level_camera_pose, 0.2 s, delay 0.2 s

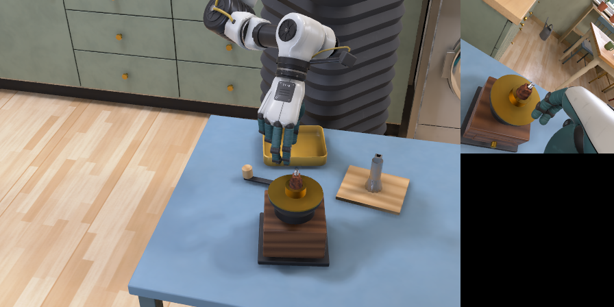R 96 724 951, 1 100 -1, -37 0 -93, 54, tips 15 12 124, 24 81 125, 7 81 126, -10 40 66, -21 39 59. Base. Camera 902, -2 61 79, 100 3 0
R524681488501600499463500407054t500500500i500500500m500500500r500500500l500500500 B500500500

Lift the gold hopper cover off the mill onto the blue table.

R526668469500600500469500405054
